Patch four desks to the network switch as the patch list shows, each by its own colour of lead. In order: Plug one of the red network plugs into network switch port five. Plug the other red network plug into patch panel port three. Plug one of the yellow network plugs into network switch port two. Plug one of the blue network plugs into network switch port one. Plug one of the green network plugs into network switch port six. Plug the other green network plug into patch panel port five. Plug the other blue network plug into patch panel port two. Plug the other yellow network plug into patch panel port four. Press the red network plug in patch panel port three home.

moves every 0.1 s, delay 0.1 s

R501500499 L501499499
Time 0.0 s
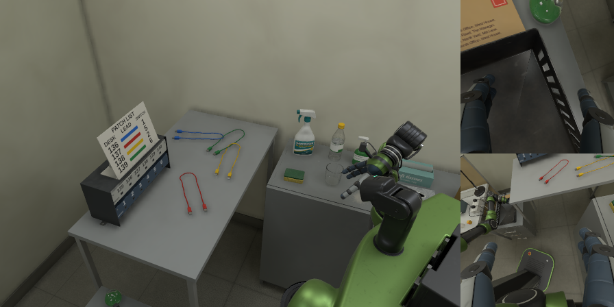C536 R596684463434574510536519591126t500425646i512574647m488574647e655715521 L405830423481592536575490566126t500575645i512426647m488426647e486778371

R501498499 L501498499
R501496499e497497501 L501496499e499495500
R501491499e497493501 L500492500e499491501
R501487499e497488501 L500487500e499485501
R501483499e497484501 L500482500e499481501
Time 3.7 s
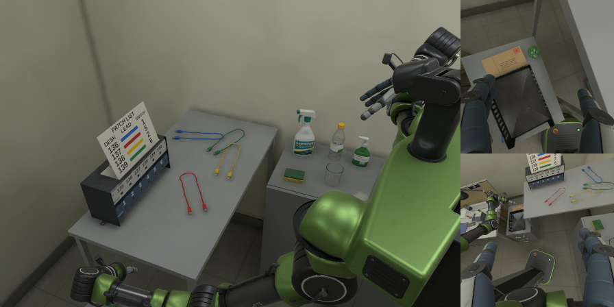C536 R596613463434575510536519591126t500425646i512574647m488574647e655643521 L405758423481592536575490566126t500575645i512426647m488426647e486708371

R501474499e496475501 L501473500e499473501
R501474499e496476501 L501474499e499473500
R501477499e497479501 L501477499e499472500
R501481498e497483500 L501481499e499474500
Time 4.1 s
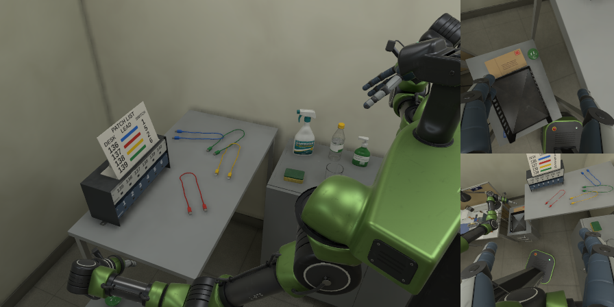C536 R596604463434575510536519591126t500425646i512574647m488574647e655635521 L405749423481592536575490566126t500575645i512426647m488426647e486700371

R501486498 L500486499e499480500
R501491498 L500490499e499488501
R501495499
hold
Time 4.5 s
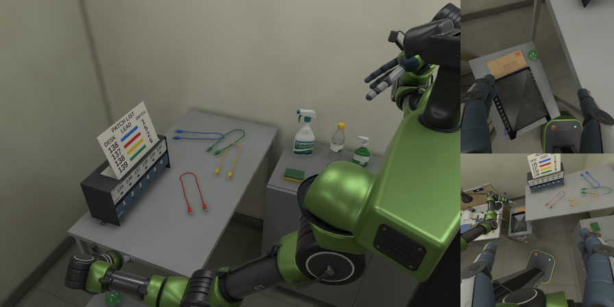C536 R596599463434574510536519591126t500425646i512574647m488574647e655630521 L405744423481592536575490566126t500575645i512426647m488426647e486693371

hold
L501499499
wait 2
R501496495499498502500t500506500i500494500m500494500 L500497498501501502500t500493500i500507500m500507500
R501493492497496504500t500512500i500488500m500488500 L499495498501503505500t500488500i500512500m500512500
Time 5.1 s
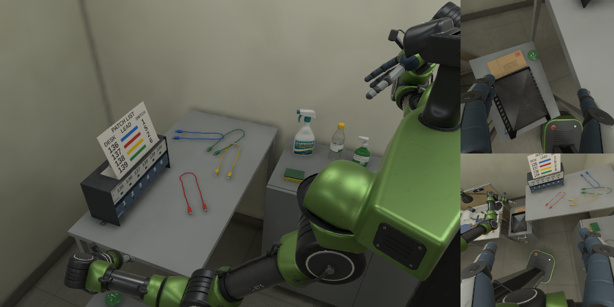C536 R596599463434575510536519591126t500425646i512574647m488574647e655629521 L405744423481592536575490566126t500575645i512426647m488426647e486693371

R499489487494492508500 L497494498502505509500t500488500i500512500m500512500
R497484484491488513500t500511499i500490499m500490499 L495494499503508513500t500489500i500511500m500511500
R496476481487485518500t500511500i500489500m500489500 L494493500504511518500t500489500i500511500m500511500
R496469481483483522500t500511500i500489500m500489500 L493491501504513522500t500489500i500511500m500511500
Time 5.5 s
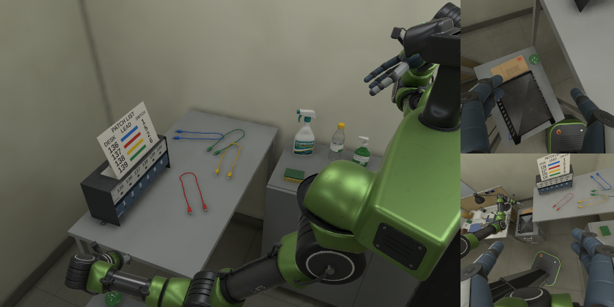C536 R595595459428569501527527592107t500438646i512561647m488561647e656632521 L403743423476589539579495561106t500562646i512439647m488439647e487694370

R498463483481482525500t500512500i500488500m500488500 L494489501504515524500t500489500i500511500m500511500
R501459486480483526500t500511500i500489500m500489500 L494487502504516525500t500489500i500511500m500511500
R505456492479485527500t500511500i500489500m500489500 L497487501503516524500t500489500i500511500m500511500
R509454498478487527500t500512500i500488500m500488500 L498485501503516524500t500489500i500511500m500511500
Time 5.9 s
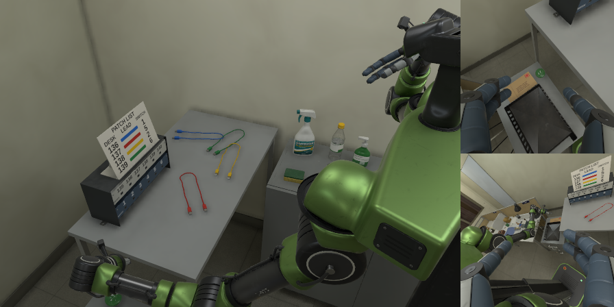C536 R593584453415545474499548588080t500451646i512548647m488548647e652643520 L401739424461578548587514548080t500549646i512452647m488452647e492698368

R512454506476489527500t500512500i500488500m500488500 L501485501502516524500t500489500i500512500m500512500
R514454513475491527500t500512500i500488500m500488500 L503483501502517525500t500488500i500512500m500512500
R516455522474493526500t500503500i500497500m500497500 L505484501501517525500t500497499i500502499m500502499
R517457529474495526500t500513497i500490498m500490498 L507483501501517524500t500487497i500510498m500510498
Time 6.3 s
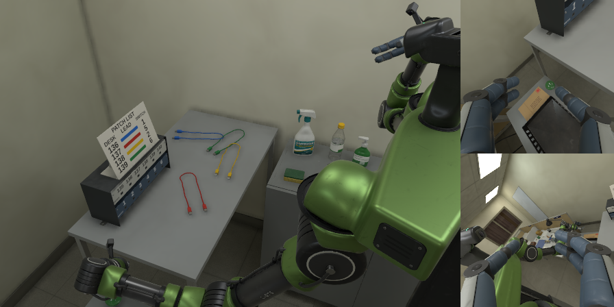C536 R596567454411508455470564570053t500465646i512534647m488534647e648656517 L400734425451564559587538532053t500536646i512465647m488465647e496701367

R519461537472497525500t500502500i500499500m500499500 L509483501500518524500t500498500i500501500m500501500
R519465543471498524500t500513497i500490498m500490498 L511483501500518523500t500487497i500510498m500510498
R519470551470500522500t500499501i500499501m500499501 L513484500500518523500t500501501i500501501m500501501
R519475557470501520500t500508498i500494499m500494499 L515484500499518523500t500492498i500506499m500506499
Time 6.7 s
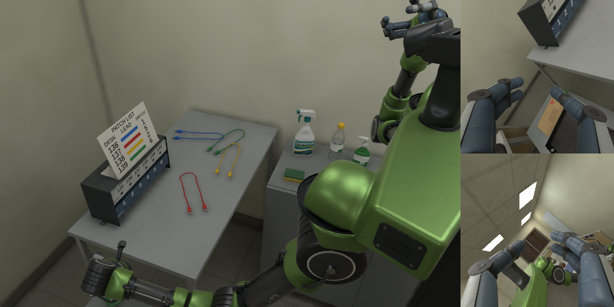C536 R603553466417468455447570547039t500472645i512529646m488529646e643668512 L403728426448549570578561515040t500528645i512471646m488471646e501704365

R518483563468503518500t500495502i500502501m500502501 L517484500498518524500t500504502i500498501m500498501
R517490568467504517500t500496501 L518484500498518524500
R515499573466505515500 L520486499498518523500
R513507576466506513500 L522487498497518522500
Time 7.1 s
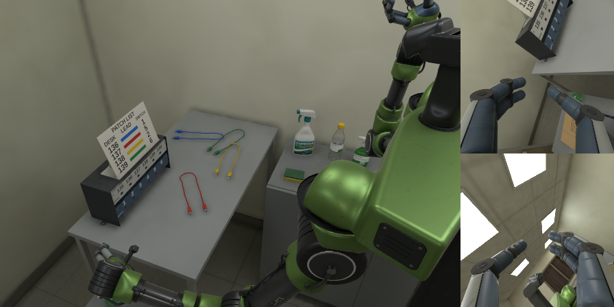C536 R609545487427437474432569523036t500473645i512526646m488526646e639679506 L408723426452536580560580500036t500527645i512473646m488473646e507707364

R510517578465506510500 L523488497496518522500t500501500
R507526578465507508500 L524488497496519522500
R504536578464507506500 L525489496495519522500
R500545577463507503500 L526490496495519522500
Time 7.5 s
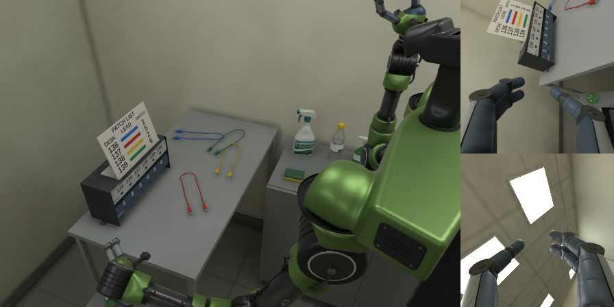C536 R613549514436423507423564501039t500471645i512528647m488528647e635688498 L416718426462528588535593486040t500529646i512472646m488472646e512710362

R497555573463506501500 L527492495494518522500
R494563569463505499500 L528493494494518522500
R491572564463504496500 L528494493493519521500
R488579558462504494500 L528495491492519521500
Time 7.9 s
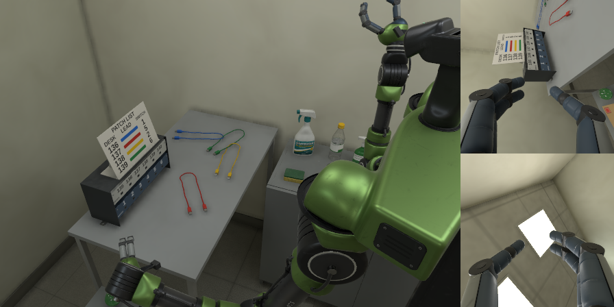C536 R613567541441432543420557481040t500471645i512528647m488528647e631697489 L425716425475525594506597476040t500529646i512472646m488472646e518712361

R485587550462503492500 L528496491492519521500
R482592542463501490500 L529497490492518521500
R481598533463500489500 L529498489491518520500
R479601524464498487500 L529499488490518520500
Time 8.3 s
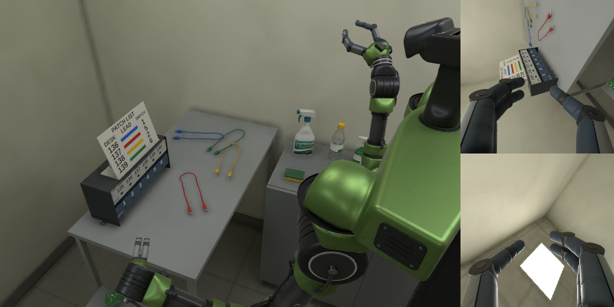C536 R608596560439461569423550460040t500471645i512528647m488528647e628704478 L434714422489529595476592469040t500529646i512472646m488472646e523713360

R478605513464496486500 L528500487489519520500
R477607503464494485500 L527501486489519519500
R477607491465493484500 L526501484489519519500
R477607481465491483500 L526502483489518519500
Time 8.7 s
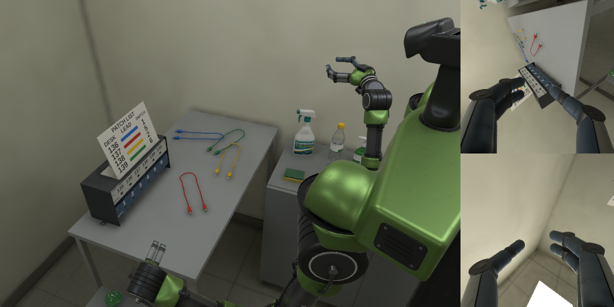C536 R601632567433501575431539438040t500471645i512528647m488528647e627710466 L444715418501540592449579467040t500529646i512472646m488472646e529715358

R479605470466489482500 L526502482488518519500
R481603461466486482500 L525502481487518518500
R483599451467484482500 L524502480486518518500
R485594442468482483500 L522502479486517518500
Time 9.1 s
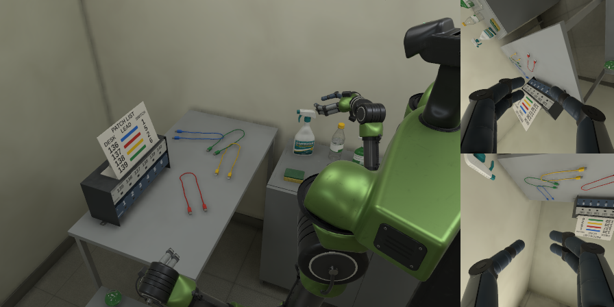C536 R593669558430541558446522419040t500471645i512528647m488528647e626714454 L453716412510553584427561470040t500529646i512472646m488472646e535716357

R488588433468481483500 L521502478486517518500
R491581428469480484500 L520501477485517517500
R495567430473480486500 L518501478486515515500
R497553438477482489500 L514500481488513512500
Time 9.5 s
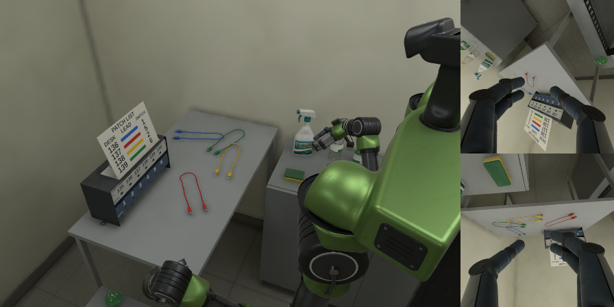C536 R588701537432570523466497406040t500471645i512528647m488528647e626716441 L460717404513568572411539479040t500529646i512472646m488472646e541716356

R500536453483486492500 L510500486491509509500
R501523467488490495500 L507499490494507506500
R501512481
hold
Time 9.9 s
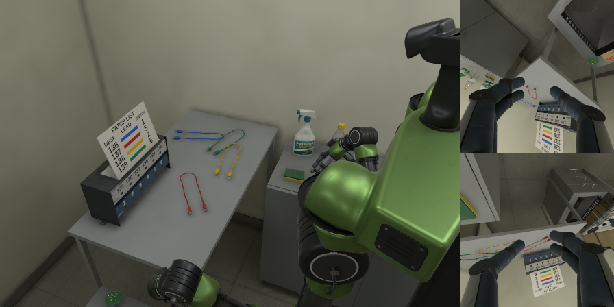C536 R587716518438578494482478404040t500471645i512528647m488528647e626716434 L463717399512578562404525486040t500529646i512472646m488472646e545716356

R501501497499499499500
hold
L501500499
hold
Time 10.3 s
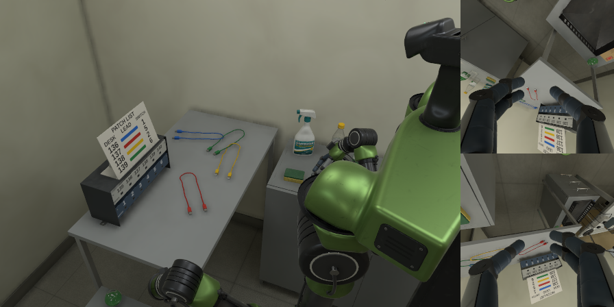C536 R587717516439579491484476404040t500471645i512528647m488528647e626716433 L464717398512579561404524488040t500529646i512472646m488472646e545716356

hold
hold
R501499499 L502499499
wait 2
R501499499
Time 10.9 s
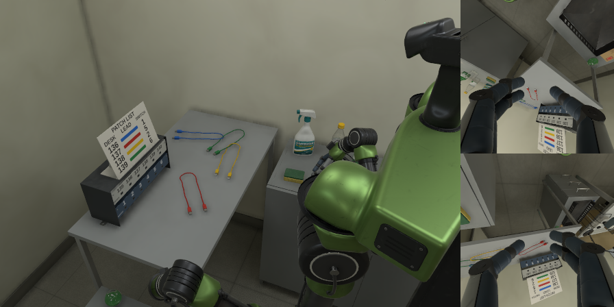C536 R587717516439579491484476404040t500471645i512528647m488528647e626716433 L464717398512579561404524488040t500529646i512472646m488472646e545716356

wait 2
B502497503
B508490512
R501500500 B516479525
B525468537
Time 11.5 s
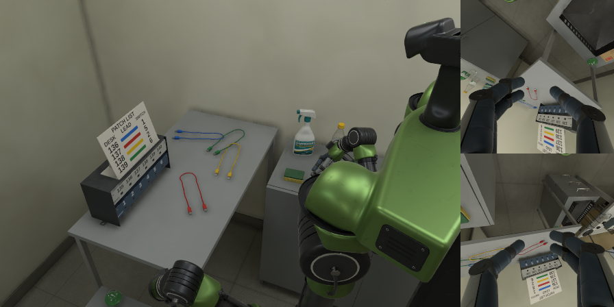C536 R586717517439579490485476404040t500471645i512528647m488528647e626716436 L464717397511578561404525486040t500529646i512472646m488472646e546716357

B532460546
B537454552
B539452556
L499501499 B539453556
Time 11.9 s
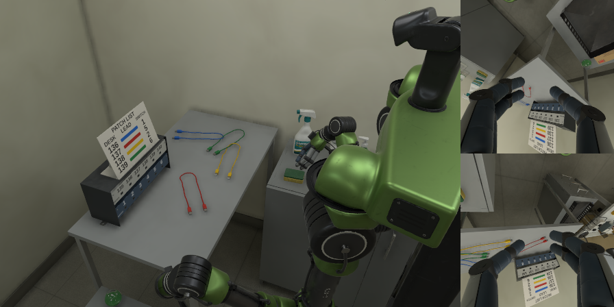C536 R571717535441579482497476403040t500471645i512528647m488528647e621716458 L466717401503579562406524474040t500529646i512472646m488472646e552716370

B537456553
L499501495500500500500 B532462546
L500500496 B524470536
B516480524
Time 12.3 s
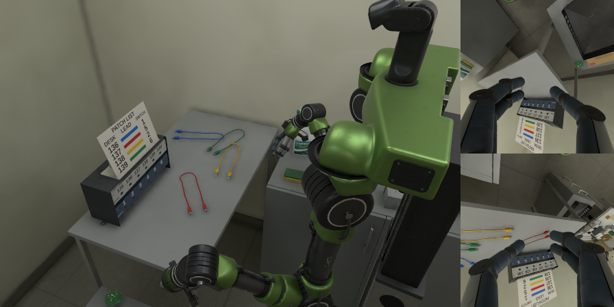C536 R549717554445579473513476404040t500471645i512528647m488528647e610716485 L465717404494579561412524460040t500529646i512472646m488472646e556716387

B507490511
B507495503
B515492502
B528485505
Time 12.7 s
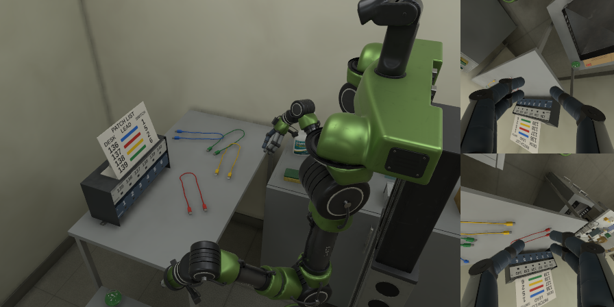C536 R542717558446579471517476404040t500471645i512528647m488528647e607716492 L465717405491579561413524456040t500529646i512472646m488472646e556716393

B539479507
B548475509
B553472510
B554472510
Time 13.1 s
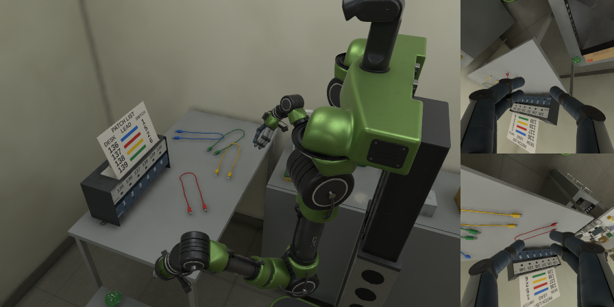C536 R530717570446579470519476405040t500471645i512528647m488528647e595716507 L456717416490579561414524454040t500529646i512472646m488472646e547716405

B551473509
B545477508
B536481507
B525487505
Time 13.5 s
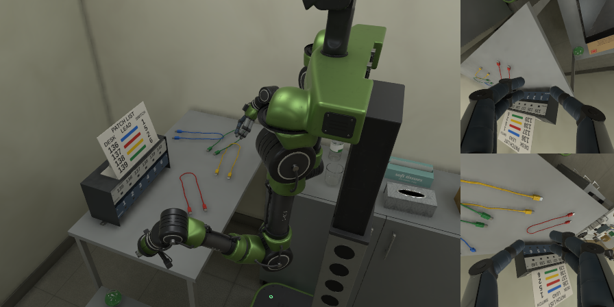C536 R511718589447579468521476405040t500471645i512528647m488528647e579716526 L441717433488579560416524452040t500529646i512472646m488472646e534716424

B512493503
hold
hold
hold
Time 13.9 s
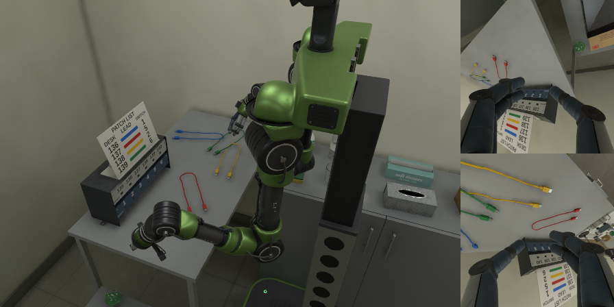C536 R505718594448579467522476406040t500471645i512528647m488528647e574716532 L437717438488579560416524451040t500529646i512472646m488472646e530716430

hold
hold
hold
hold
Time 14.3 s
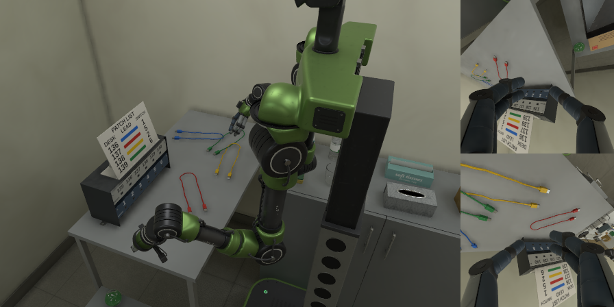C536 R506717593448579468522476405040t500471645i512528647m488528647e574716532 L438717436488579560416524451040t500529646i512472646m488472646e529716429

hold
hold
hold
hold
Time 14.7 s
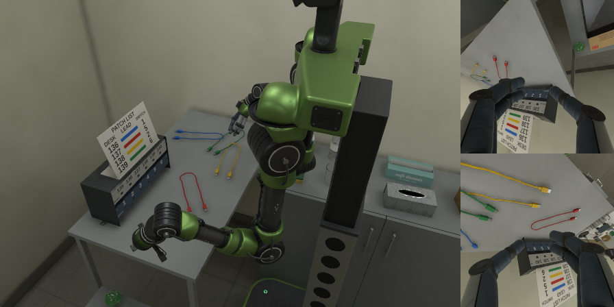C536 R506717594448579468522476405040t500471645i512528647m488528647e574716532 L438717437488579560416524451040t500529646i512472646m488472646e529716429

hold
Lt500497500i500504500m500504500
Lt500492500i500505500m500512500
Lm500520494
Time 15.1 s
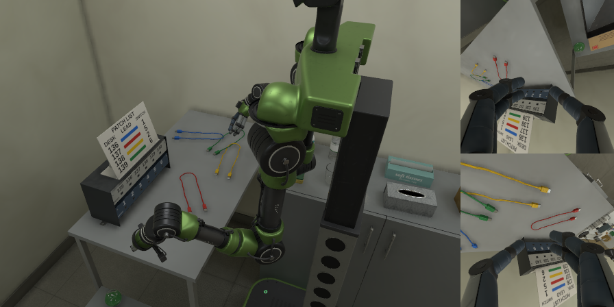C536 R505717594448579468522476405040t500471645i512528647m488528647e574716532 L438717437488579560416524451039t500529646i512472646m488472646e529716429

Lm500520493
Lm500519492
Lm500518490
Lm500517489
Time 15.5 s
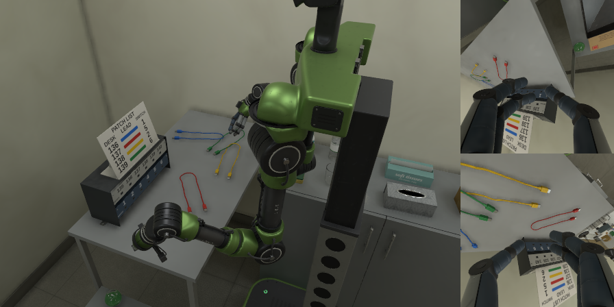C536 R506717594448579468522476405040t500471645i512528647m488528647e574716532 L438717437488579560416524451019t500521646i512477646m488493640e529716429

Lm500516488
Lm500515487
Lm500513487
Lm500509488
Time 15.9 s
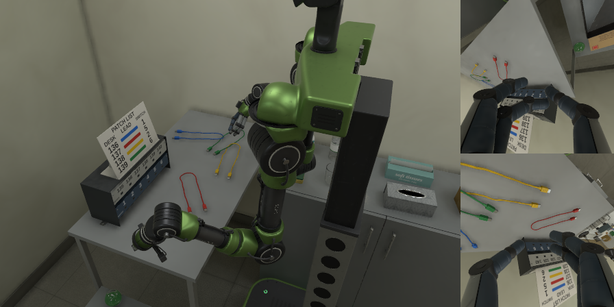C536 R505717594448579468522476405040t500471645i512528647m488528647e574716532 L438717437488579560416524451009t500521646i512477646m488513627e529716429

Lm500505490
Lm500504492
Lm500503492
Rt500508500i500495500m500490502 Lm500502492
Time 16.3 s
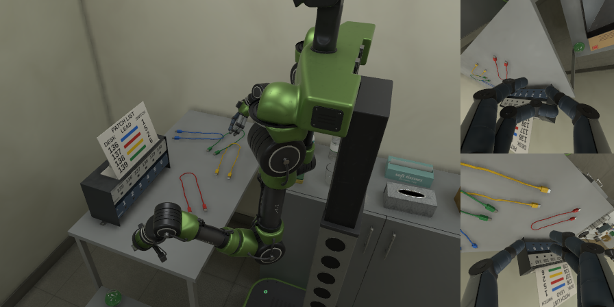C536 R506717594448579468522476405040t500471645i512528647m488528647e574716532 L438717437488579560416524451005t500521646i512477646m488521615e529716429

Rm500480494 Lm500501493
Rm500480494 Lm500500493
Rm500480492 Lm500500493
Rm500482490 Lm500499493
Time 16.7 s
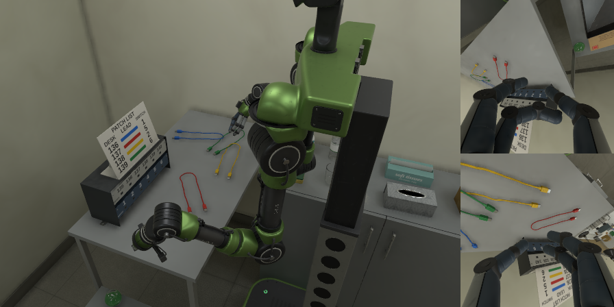C536 R506717594448579468522476405023t500478645i512523647m488512643e574716532 L438717437488579560416524451004t500521646i512477646m488523607e529716429

Rm500482489 Lm500499494
Rm500483488 Lm500499495
Rm500485487
Rm500487487
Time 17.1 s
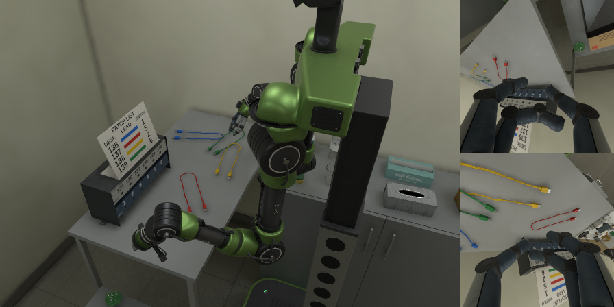C536 R506717594448579468522476405011t500479645i512523647m488492632e574716532 L438717437488579560416524451005t500521646i512477646m488522599e529716429

Rm500491489
Rm500494490
Rm500496492
Rm500497492
